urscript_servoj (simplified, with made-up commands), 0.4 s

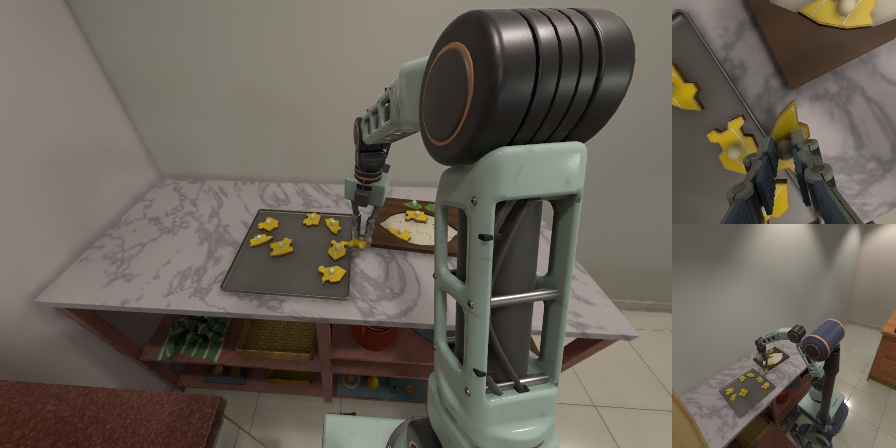R joints -13 23 -1 99 0 58 28, 508 98 98, 0 0 -100, -29 -96 0, 16. Torso joints 300. Base. Camera 3 140 583, 74 5 -67, 6 -100 0
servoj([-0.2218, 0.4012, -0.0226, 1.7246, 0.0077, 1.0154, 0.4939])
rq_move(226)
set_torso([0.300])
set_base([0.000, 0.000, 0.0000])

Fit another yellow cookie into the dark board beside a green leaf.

servoj([-0.1096, 0.5321, -0.1586, 1.5254, 0.0850, 1.0836, 0.7338])
rq_move(229)
